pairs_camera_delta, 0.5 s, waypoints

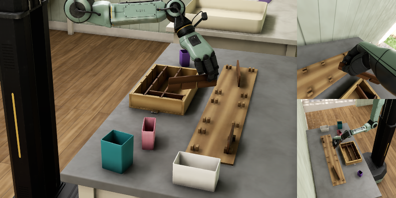R 220 -84 1653, 30 84 45, 31 36 -88, 1, tips 19 46 148, 31 66 150, 9 66 150, -14 51 67. Base. Camera 748, 2 -91 -42

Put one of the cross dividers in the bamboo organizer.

position x=-76 y=-35 z=+119 rotation rx=-0.3 ry=+31.2 rz=+16.2 grip=-1 thumb thumb_x=+2 thumb_y=+16 thumb_z=-6 index index_x=-2 index_y=-9 index_z=-3 middle middle_x=-1 middle_y=-8 middle_z=-4 ring ring_x=+0 ring_y=+0 ring_z=+0 | base forward=+0 left=+0 turn_left=+0.0
